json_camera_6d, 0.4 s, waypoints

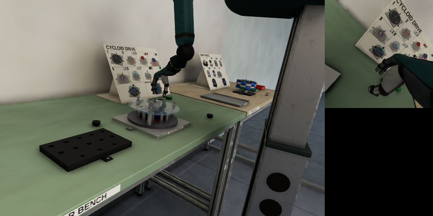R -13 -73 1076, -10 94 32, -69 -30 66, 45, tips 15 16 124, 24 76 126, 6 77 126. Base. Camera 297, 12 -95 -27
{"arm": {"position": [-0.013, -0.073, 1.076], "rotation": [-0.713, 0.157, -0.683, -0.694, -0.300, 0.655], "gripper": 0.045, "thumb": [0.015, 0.016, 0.124], "index": [0.024, 0.076, 0.126], "middle": [0.006, 0.077, 0.126]}, "base": [0.000, 0.000, 0.000]}

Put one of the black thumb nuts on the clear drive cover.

{"arm": {"position": [-0.007, -0.078, 1.162], "rotation": [-0.694, 0.276, -0.665, -0.720, -0.276, 0.637], "gripper": 0.038, "thumb": [0.015, 0.021, 0.124], "index": [0.024, 0.073, 0.126], "middle": [0.006, 0.073, 0.125]}, "base": [0.000, 0.000, 0.000]}
